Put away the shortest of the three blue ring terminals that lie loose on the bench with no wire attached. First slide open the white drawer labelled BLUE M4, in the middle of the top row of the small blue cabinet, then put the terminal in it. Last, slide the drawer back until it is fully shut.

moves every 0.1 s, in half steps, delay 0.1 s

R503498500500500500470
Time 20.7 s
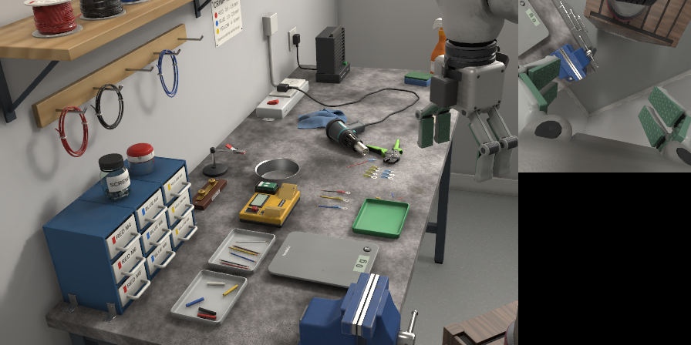C527 R562599443499600500538500408112

R498500504
R489504509501502502500
R476512518500506503500
R461518532498508504500
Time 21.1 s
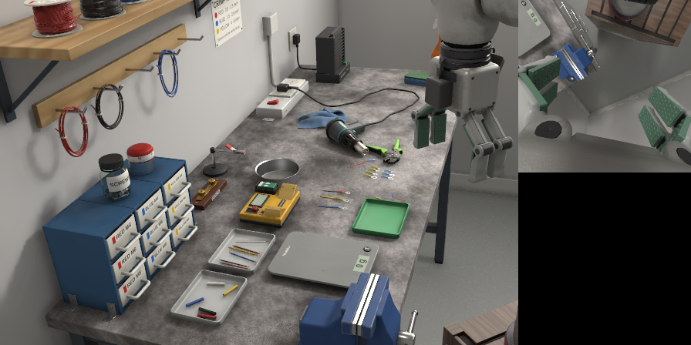C527 R559601446499600500536500407107

R444526542500512506500
R430532551501514507500
R423536557502514509500
R421538559502514509500
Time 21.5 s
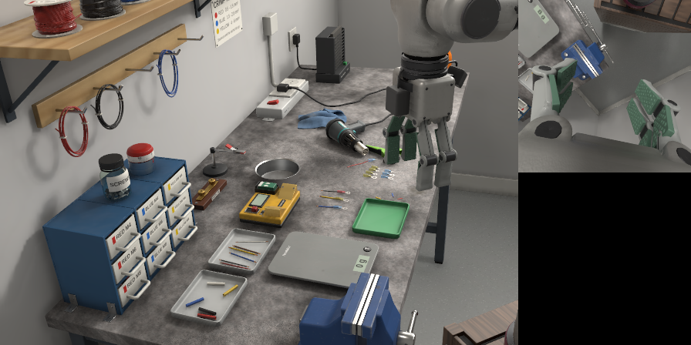C527 R545608456495600499528501404082

R421538559502516509500
R421536559502516509500
R421536559502514509500
R423536557502514509500
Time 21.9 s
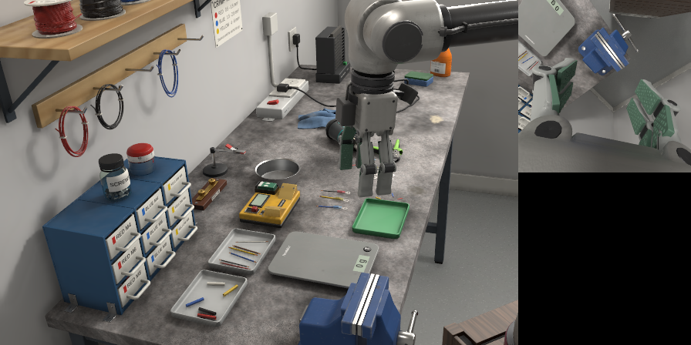C527 R527617469491600500517502401082

R423536557501516510500
R421536559502516511500
R421536559502516509500
R421536559502516509500
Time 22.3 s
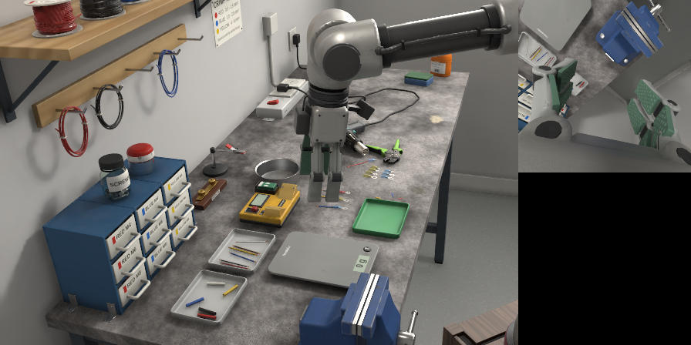C527 R510625482485599502505503400082

R421538559502516509500
R421536559502514509500
R420536557502514509500
R420536557501516510500
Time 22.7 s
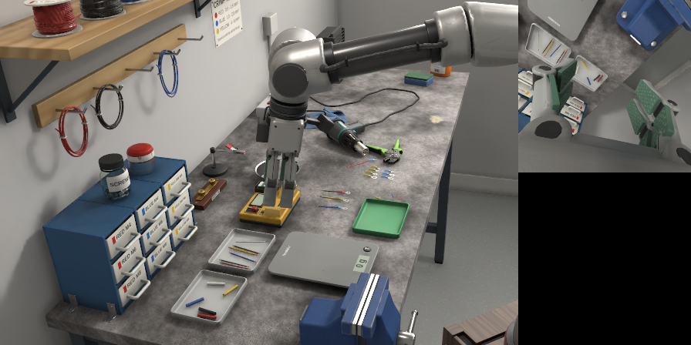C527 R492634494481598504494503400082

R421536559501516510500
R421536559502514509500
R421536556502514509500
R421536556502516509500
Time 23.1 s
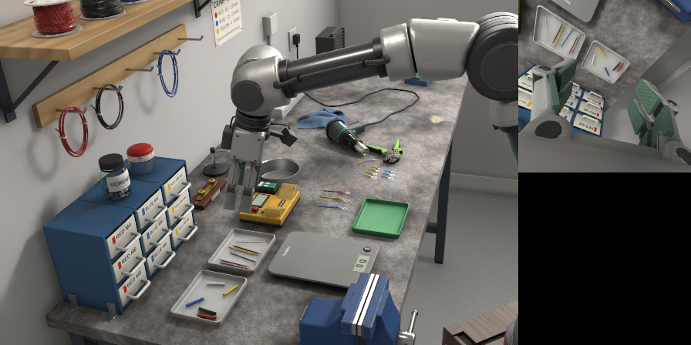C527 R475643507477597506483502402082

R420536557501516510500
R420536557501516510500
R421534559502514509500
R421534556502514509500
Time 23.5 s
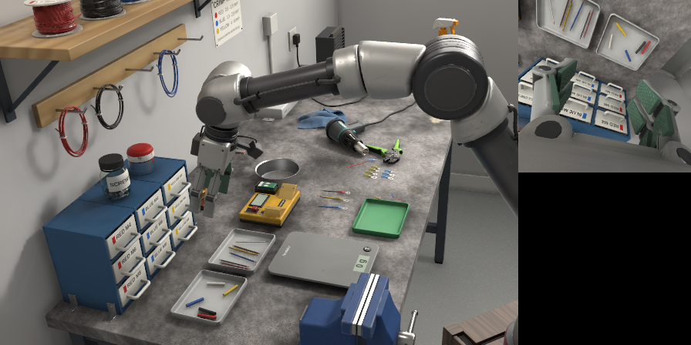C527 R457651520473596510471501404082

R426532552502514509500
R436528546501512507500
R454520533501510507500
R470510521
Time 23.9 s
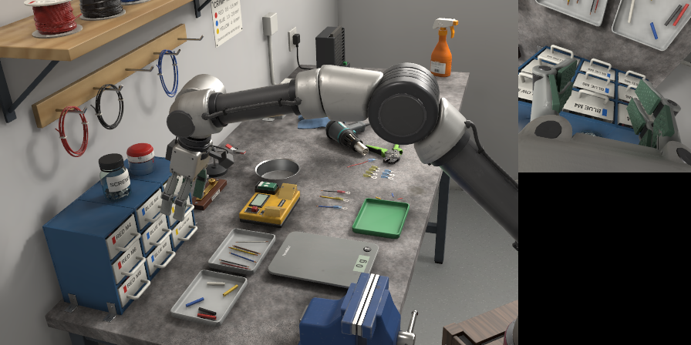C527 R444658530470595512463500407082

R484502509501502504500
hold
hold
hold
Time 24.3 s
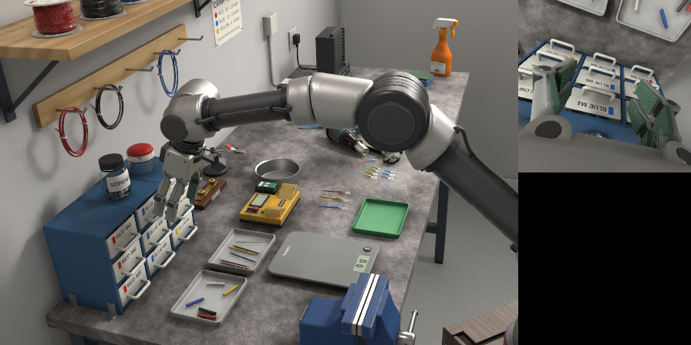C527 R441659531468594513462500407082

hold
R504494499
R506492498
R505490496
hold
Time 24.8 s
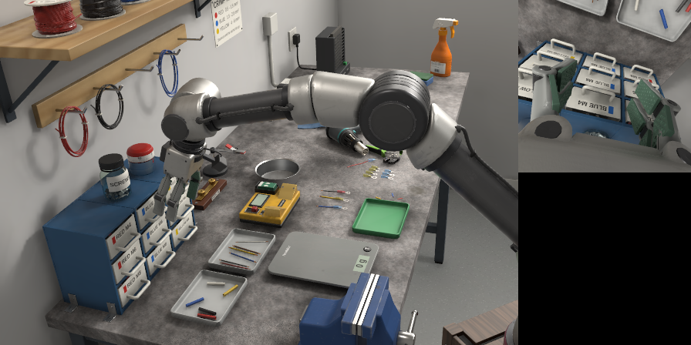C527 R442659531468594513462500407082

hold
R498502501
R493510504
R484518509
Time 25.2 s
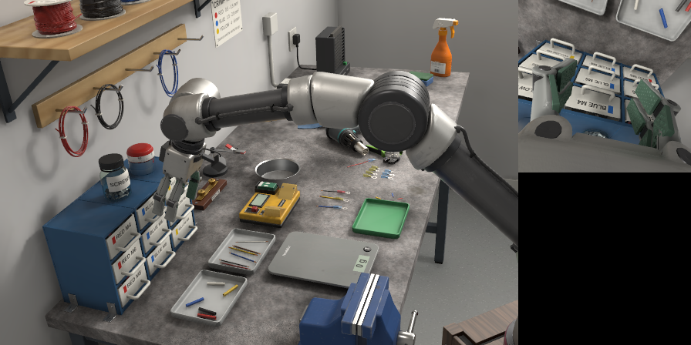C527 R441660532468594513462500407082

R479524513
R478530511
R480528510
R483518507
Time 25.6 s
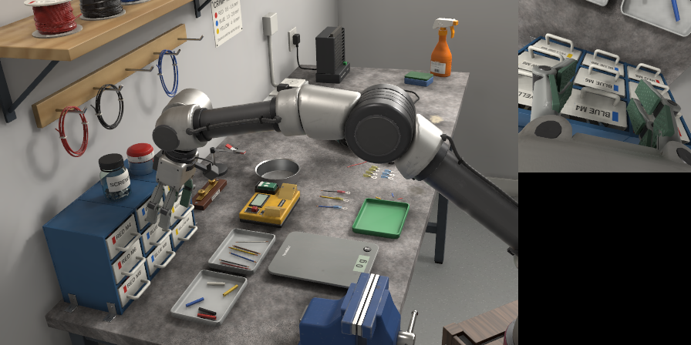C527 R435666534469594513462500407082

R488512505
hold
hold
hold
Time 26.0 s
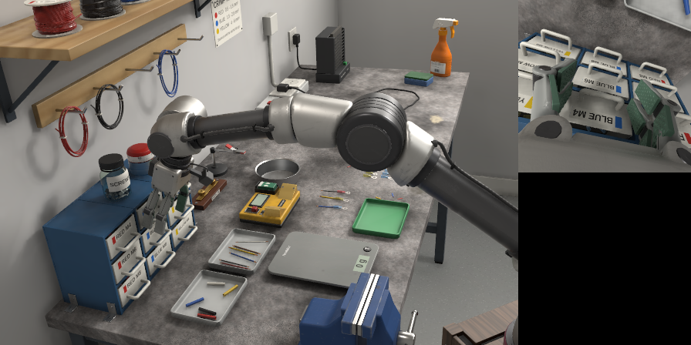C527 R434669535468594513462500407082

R503496500500500500460
R503496500500500500460
R502496499500500500460
hold
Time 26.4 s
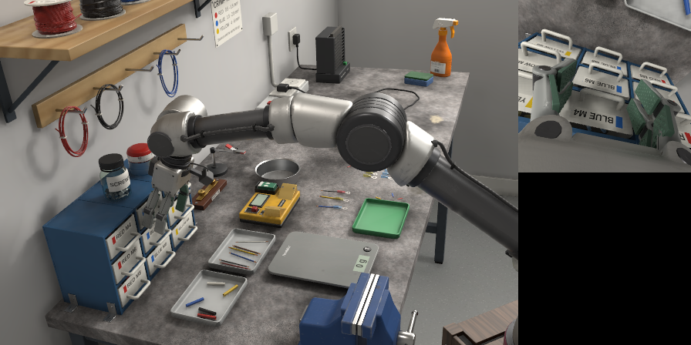C527 R433669535469594513462500407082

hold
R504496499500500500460
R506496500500500500460
R504496499500500500490
R504496499500500500490
R504496499500500500490
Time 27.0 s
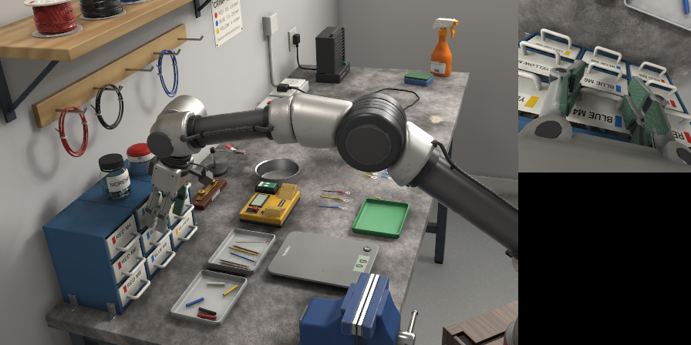C527 R433669535468594513462500407061

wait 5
R513496497
R525496492
R541496486
R554496479
R564496476
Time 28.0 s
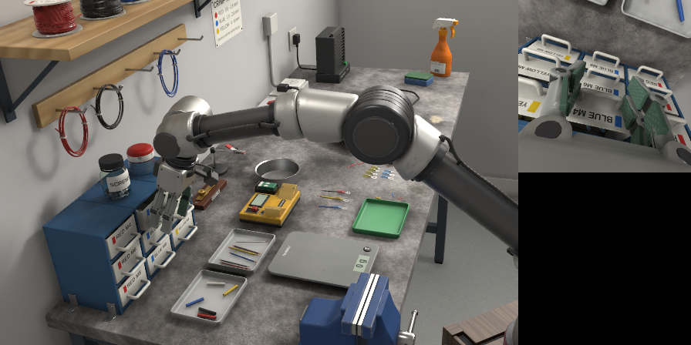C527 R439669533468594513462500407061

R567496473
R565496474
R561496476
R548496482
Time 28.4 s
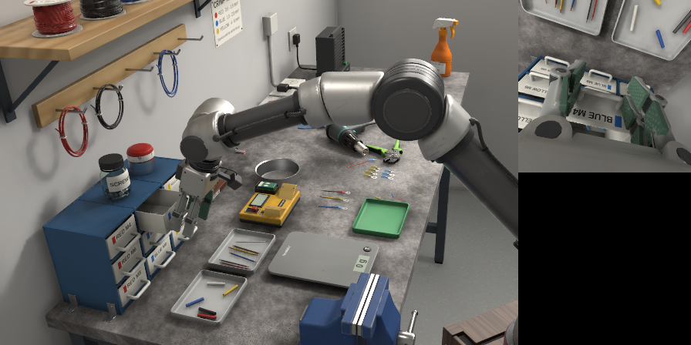C527 R451669528468594513462500407061

R532496488
R517496495
hold
hold
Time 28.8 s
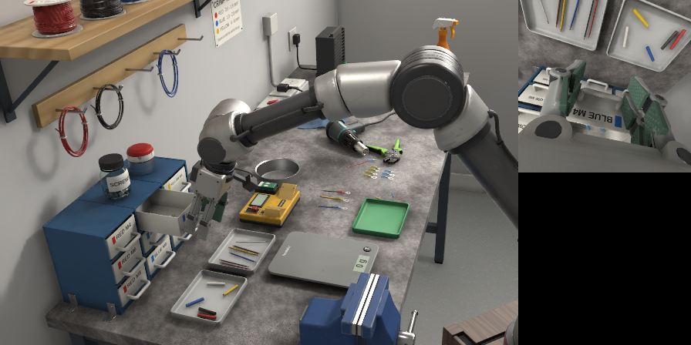C527 R457669525468594513463500407061

hold
R503496500500502500520
hold
hold
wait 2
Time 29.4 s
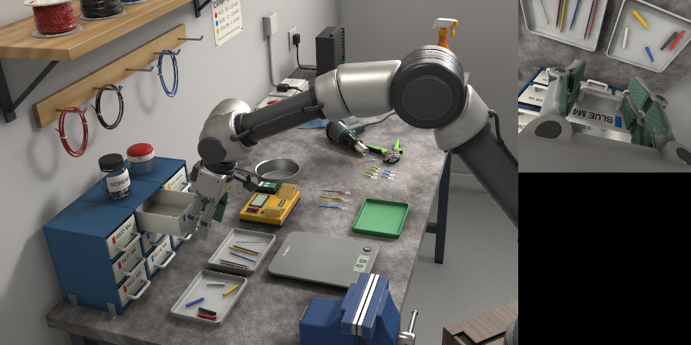C527 R457669526468594513462500407079

hold
R506492498
R512484495
R526470493
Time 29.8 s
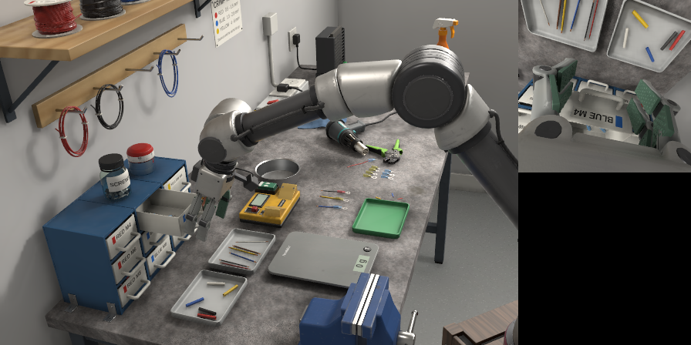C527 R458667525468594513462500408082

R544456493500496500500
R560454508502488499460
R574466533502480499460
R581482556499472498460
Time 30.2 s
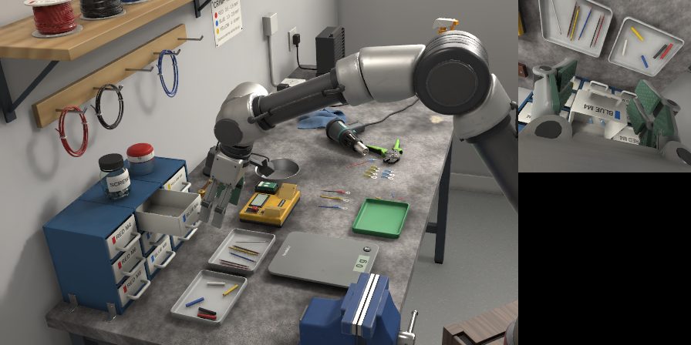C527 R469660528468594511470501405081

R582494569499468498500
R578500573500468497461
R578500573502468499500
R578500573502466499500
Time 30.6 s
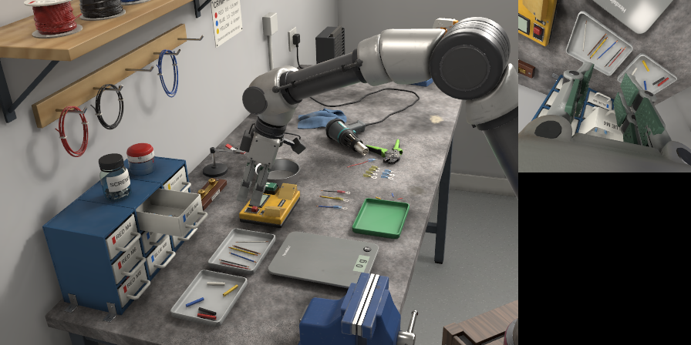C527 R486660544466594503493501400040

R579500574502466496500
R577502576502468496500
R579502574502468499500
R578502573502466499500
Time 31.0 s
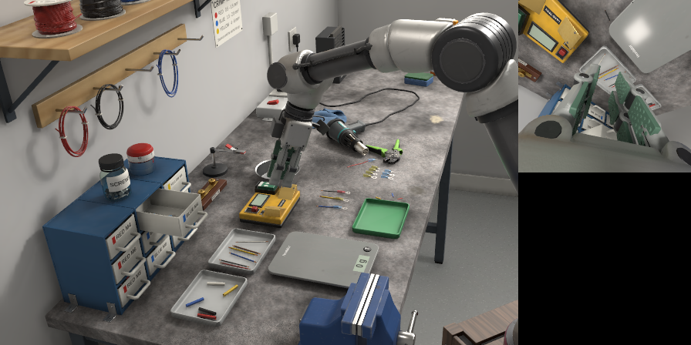C527 R503661560468595496518502402025

R578500573502466499500
R576500574500466497500
R577502576500468497500
R577502576503468497500
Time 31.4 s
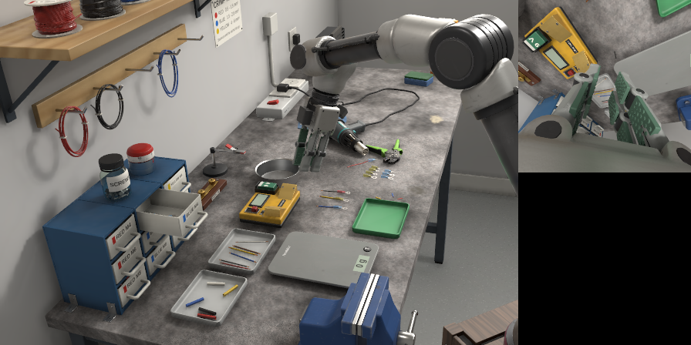C527 R519662577471595488542501409025

R578502573503466497500
R578504573502466499500
R579508574502468499500
R578510573502468499500
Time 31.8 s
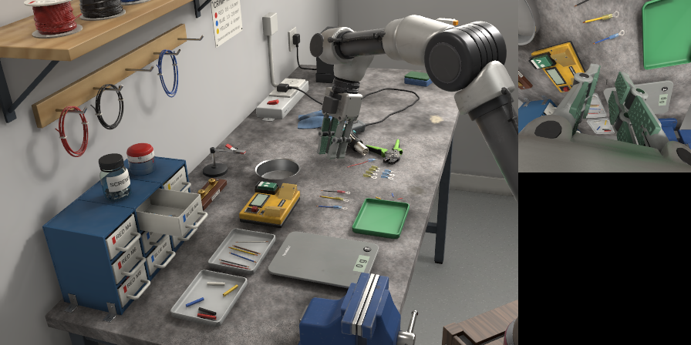C527 R536663593476595483563502423025

R576514574502468499500
R578520573500468497500
R576526571500468497500
R572532570502468499500
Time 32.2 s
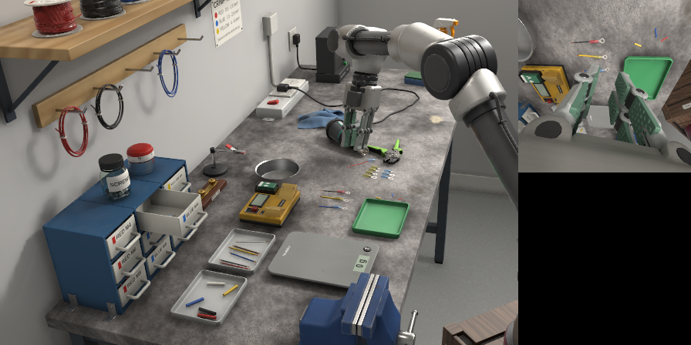C527 R552668609482596477580501440025

R571538568502468499500
R570546564502470499500
R567554564502472499500
R559558555502476499500
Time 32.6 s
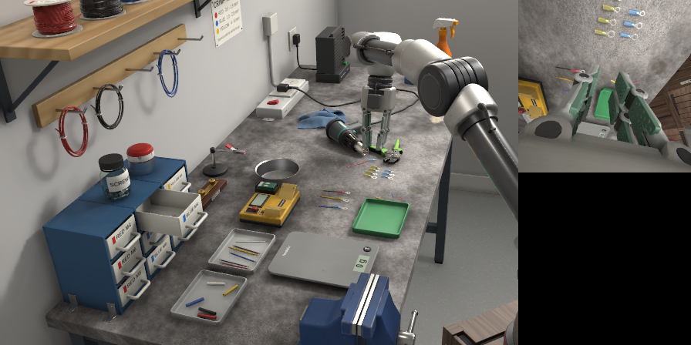C527 R566678624488596475592501460025

R547556544502480499500
R534544529502484499500
R523530517502490499500
R512514508
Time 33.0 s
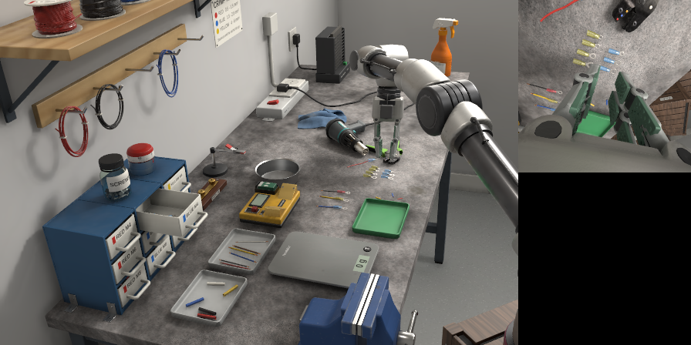C527 R574689631492596474596500472025

R505504503
hold
hold
hold
R500504497
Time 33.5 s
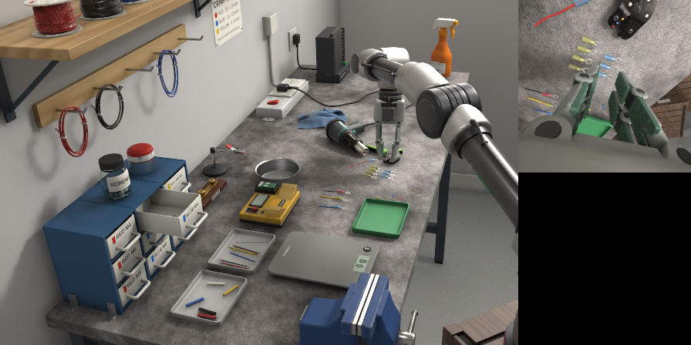C527 R575690632493596474596500472025

R500514497
R503528497500498500500
R503538497
R503536497
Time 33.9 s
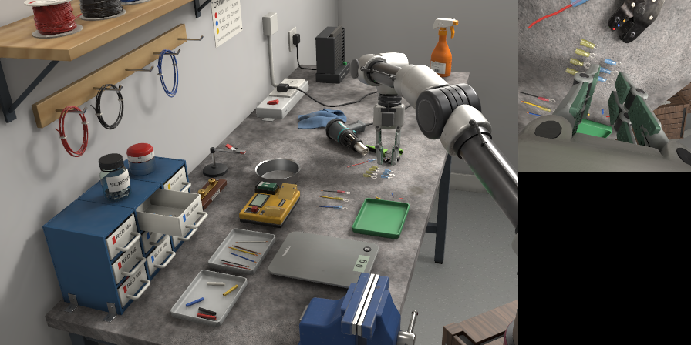C527 R574696632493596474596500473025

R503526497
R503518497
R502510499
R502504499
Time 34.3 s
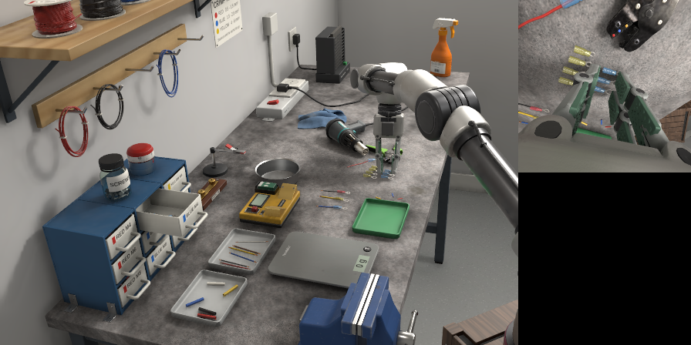C527 R574701632493596474596500473025

hold
R503500497500500500475
hold
hold
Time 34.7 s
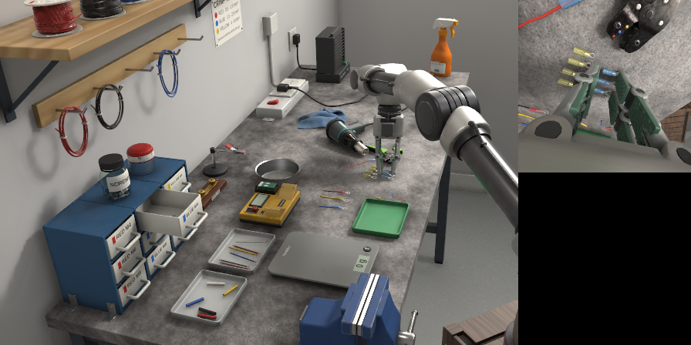C527 R574701632493596474596500473025

hold
hold
hold
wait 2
R502490499
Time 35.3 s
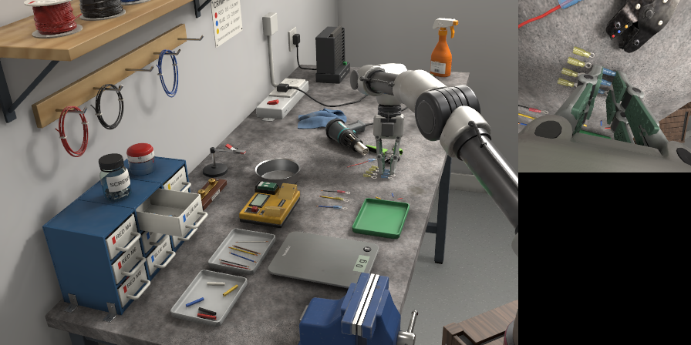C527 R575701632493596474596499473017

R502480499
R503464497
R503452497
R503456500
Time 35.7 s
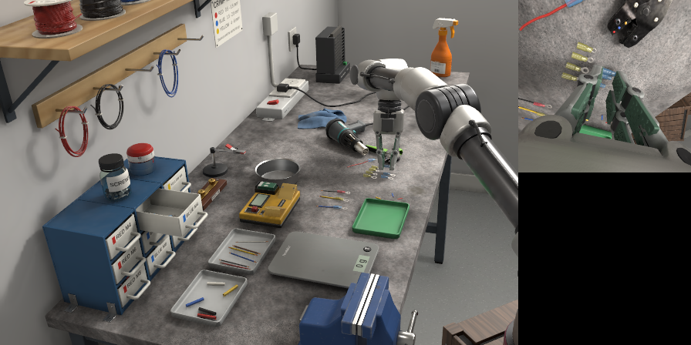C527 R574695632493596474596500473017

R502472499
R503486497
hold
hold
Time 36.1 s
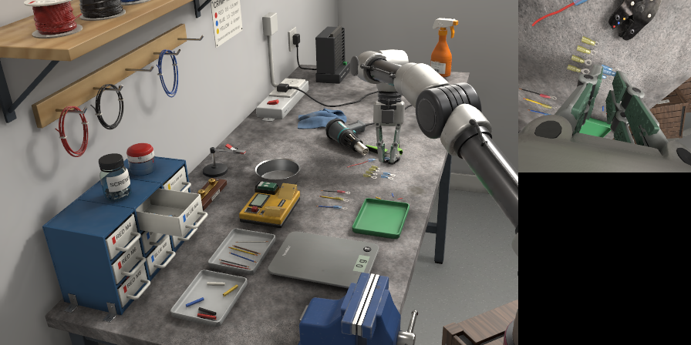C527 R574691632493596474596500473017

hold
hold
hold
R502498499
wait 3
R499488496501502502500
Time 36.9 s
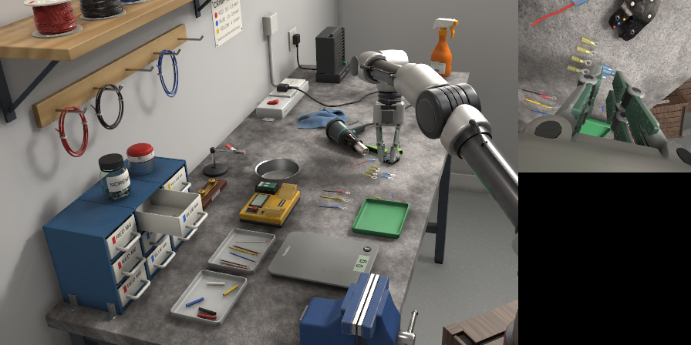C527 R574691632493596474596500473017

R494476490
R484454482500506500500
R473438476500512500500
R461422468500516500500
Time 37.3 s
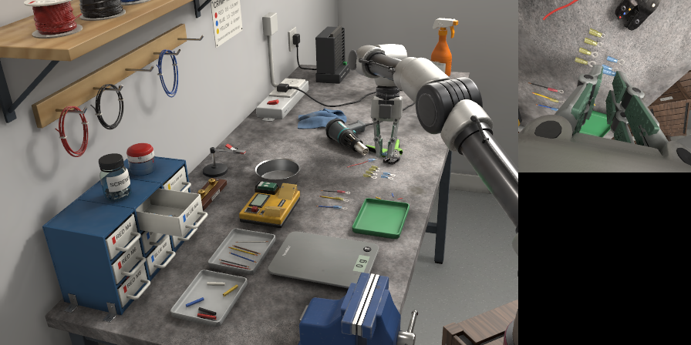C527 R570683629491596475595500468017

R453416462500518500500
R445418455500520500500
R441424451498522501500
R434430446498524501500
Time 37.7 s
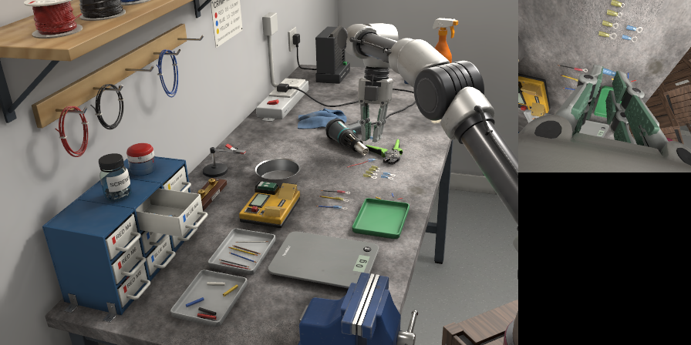C527 R558666620488596477589500454017

R430438445500528500500
R427446442500528500500
R425454439498528501500
R420462437498530501500
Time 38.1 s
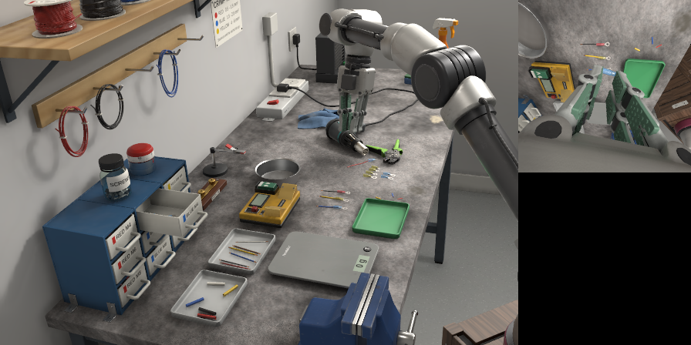C527 R542655607483596480577500436017

R418470437500532500500
R419476435500532500500
R418482434501532502500
R416484435500532503500
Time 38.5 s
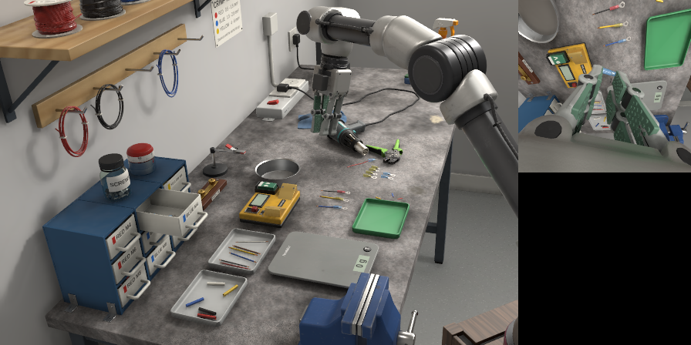C527 R523650593479597484560500420017

R416486435498532501500
R416486435500532500500
R418486434500532500500
R418486434501532502500
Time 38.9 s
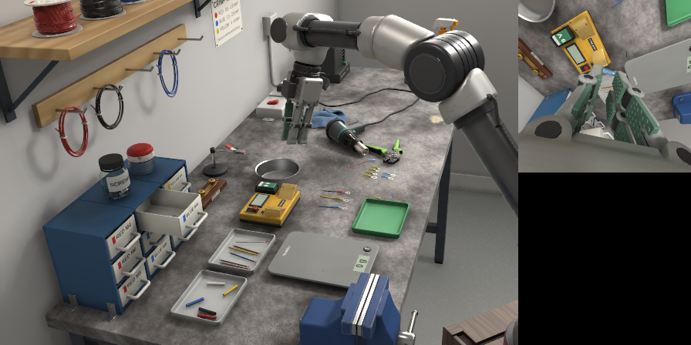C527 R504648579476597490539500408017

R418488434501532502500
R416486435501532502500
R418486437498532501500
R416488435498532501500
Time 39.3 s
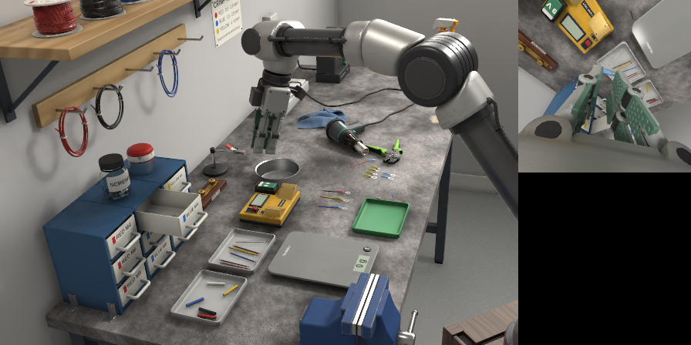C527 R485646565474597496515500401017

R416488435501532502500
R418490434501530502500
R418492434498530501500
R416496435498528501500
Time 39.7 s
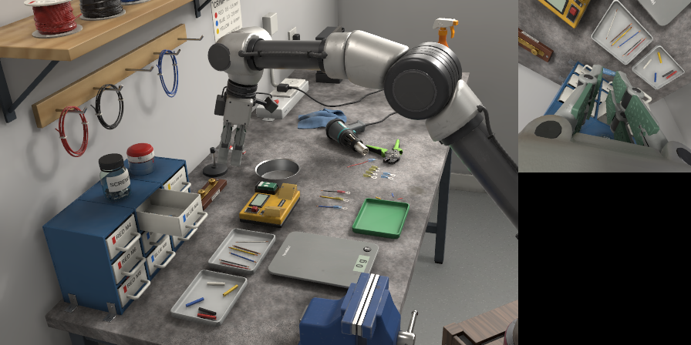C527 R467645551474597502492500400017

R416496435501528502500
R416498435501528502500
R419500435500526503500
R424508441498522501500
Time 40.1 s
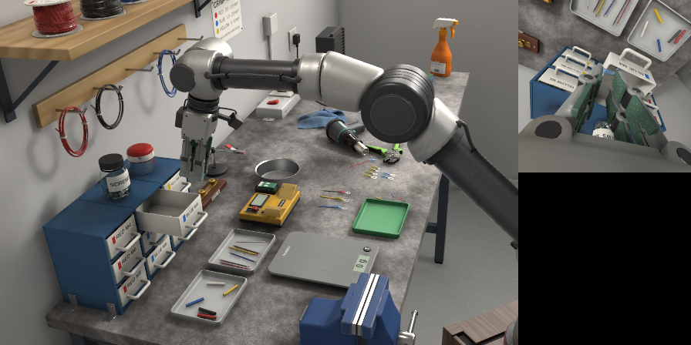C527 R448645537475596508472500404017

R437516449500520500500
R460534466500514500500
R483548483500506503500
R496554495
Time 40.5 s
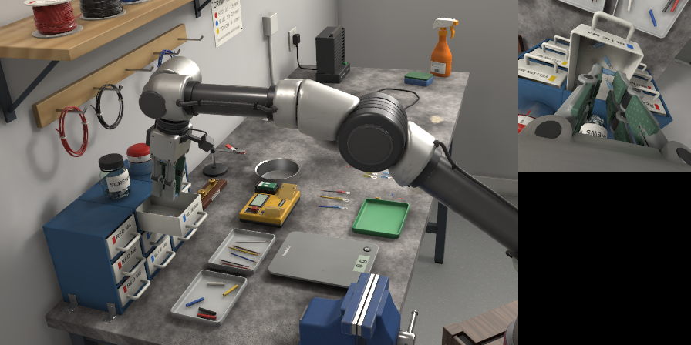C527 R438654530476596510462500408017

R502552499
R504542499
R504528499
R504516499
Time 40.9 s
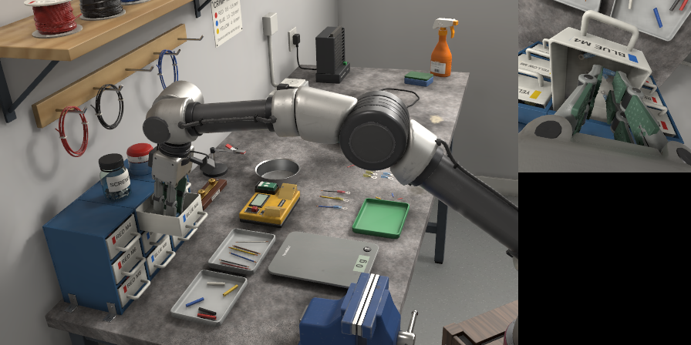C527 R437662530475596510462500407017

R504512499
hold
hold
hold
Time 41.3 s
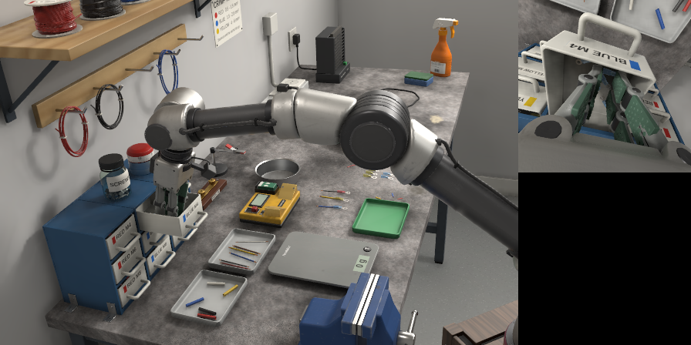C527 R438664530475596510462500407017

hold
hold
R502496499500500500510
R502496499500500500505
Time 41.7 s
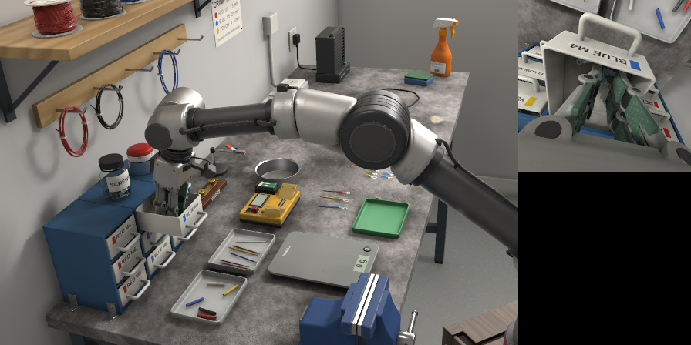C527 R437664530475596510462500407017

hold
hold
hold
hold
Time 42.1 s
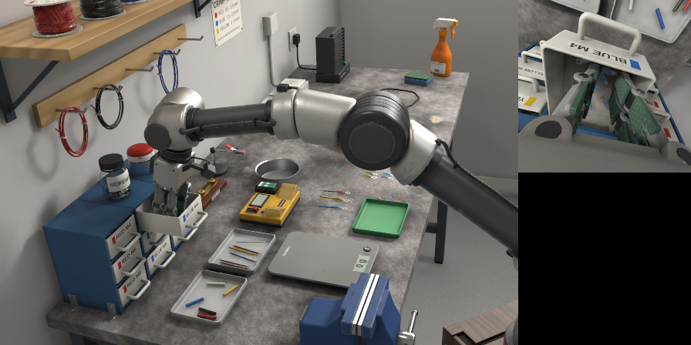C527 R437665530475596510462500407022

R504494499
R504488499
R504476499
R502456499
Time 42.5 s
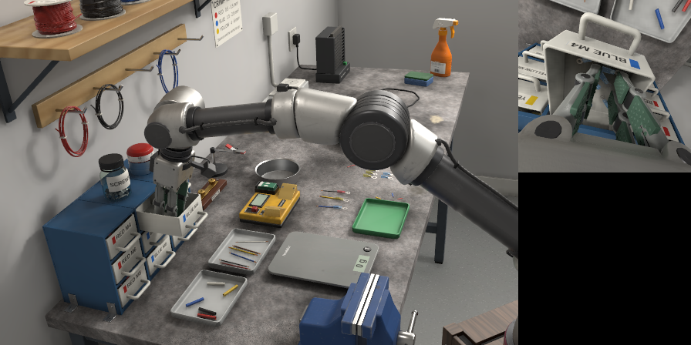C527 R438663530475596510462500407022

R504440499
R514432495501500502500
R529434493
R556456485502500506500
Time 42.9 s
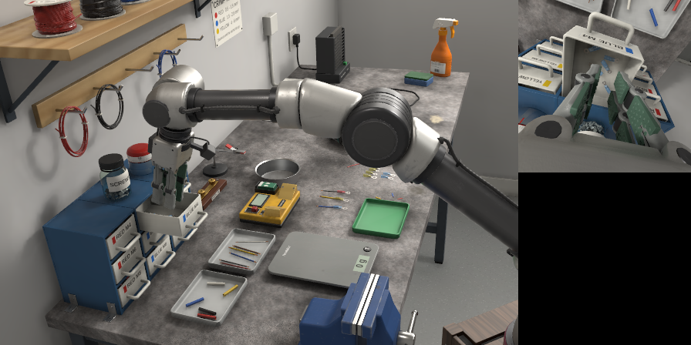C527 R440650529474596511462500407022

R582486481504500507500
R591512479502500509500
R578534482502500506500
R546550489503500503500
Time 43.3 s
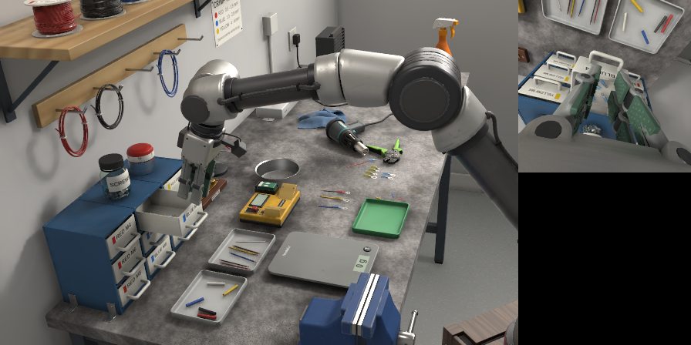C527 R457652525469594513462500407022

R519554494
R506542498
R504524499
R504508499
